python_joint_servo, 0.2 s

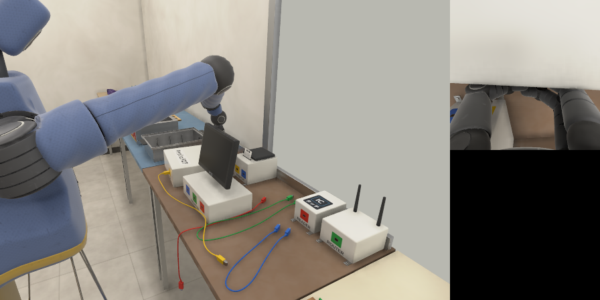R joints 105 -9 -121 70 -62 26 93, 819 237 27, -2 0 -100, 20 98 0, 0, tips 0 -4 153, 15 3 156, -15 3 156. Torso joints 637. Base. Camera 159 -929 658, 48 80 -37, 86 -52 0
arm.servo_j([1.832, -0.161, -2.118, 1.224, -1.090, 0.451, 1.624])
arm.gripper.move(0.000)
arm.move_thumb(0.000, -0.004, 0.153)
arm.move_index(0.015, 0.003, 0.156)
arm.move_middle(-0.015, 0.003, 0.156)
torso.move(0.637)
base.move(0.000, 0.000, 0.000)

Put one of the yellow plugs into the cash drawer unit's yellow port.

arm.servo_j([1.841, -0.163, -2.119, 1.259, -1.078, 0.418, 1.618])
arm.move_thumb(0.000, 0.000, 0.149)
arm.move_index(0.015, -0.002, 0.154)
arm.move_middle(-0.015, -0.002, 0.154)
